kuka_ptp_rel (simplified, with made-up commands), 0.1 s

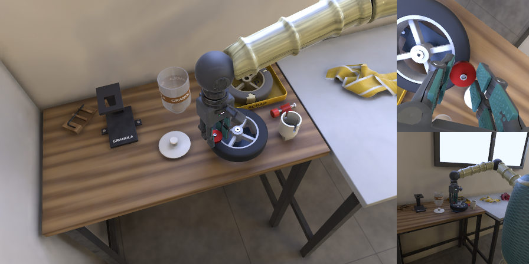R joints 121 43 61 113 109 75 -105, 672 -150 918, 0 1 -100, 23 97 1, 36. Torso joints 520. Camera 349 189 1612, 43 -37 -82, -71 -70 -6

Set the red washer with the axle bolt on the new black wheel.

PTP_REL {A1 -0.13, A2 1.77, A3 0.39, A4 0.34, A5 -0.63, A6 0.79, A7 -9.15}
GRIP(26.3)
